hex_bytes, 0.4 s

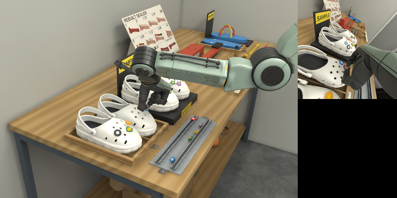R 8 560 980, -18 98 8, 58 5 82, 6, tips 23 37 128, 24 71 131, 8 53 80, -13 50 72. Base. Camera 644, 1 47 88, 100 -2 0

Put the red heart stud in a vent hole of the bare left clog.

9177A38327E1853A72F9A800800800800800800800800800800800800800800800
